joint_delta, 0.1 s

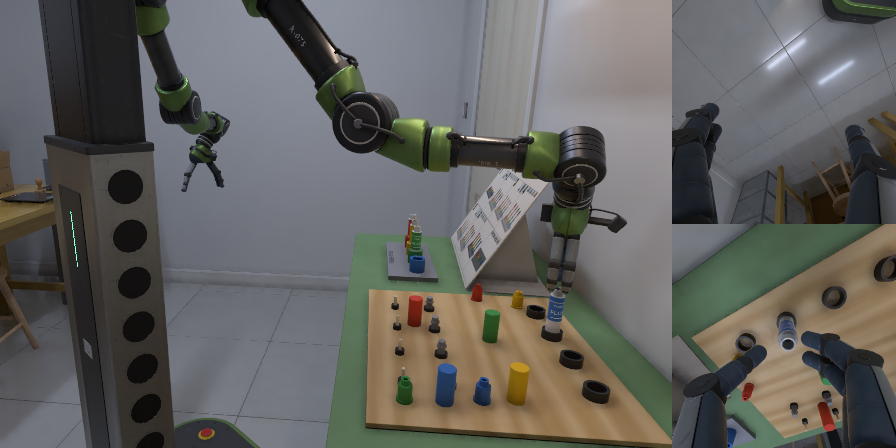R joints 63 32 57 40 -84 97, 406 -713 125, 0 0 -100, -95 -30 0, 36, tips 0 -27 145, 12 26 147, -12 26 147. L joints 41 32 53 -28 -115 -46, 442 592 99, 0 0 -100, -100 0 0, 126, tips 0 75 145, 12 -74 147, -12 -74 147. Torso joints 765. Base. Camera -451 -983 433, 69 68 -26, 70 -71 2

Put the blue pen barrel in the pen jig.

R502508446504534469492t500505500i500494500m500495500 B500500500
